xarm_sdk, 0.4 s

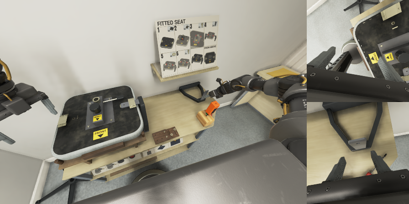R 580 -624 123, 48 7 -87, 13 -99 -1, 65. L 379 313 452, -11 13 -99, 81 -56 -16, 110. Base. Head -15 50. Camera 125 -20 751, 62 -17 -77, -26 -97 0
right.set_servo_cartesian([580.3, -623.9, 123.3, -179.7, -29.2, 7.1])
right.set_gripper_position(499)
left.set_servo_cartesian([378.7, 313.3, 452.1, -170.5, -2.2, 55.0])
left.set_gripper_position(850)
base.move(0.0, 0.0, 0.0)
head.move(-15.0, 50.0)

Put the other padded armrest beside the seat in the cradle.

right.set_servo_cartesian([583.3, -629.5, 114.0, -179.7, -30.0, 5.7])
left.set_servo_cartesian([378.3, 313.6, 452.1, -170.5, -2.2, 55.0])
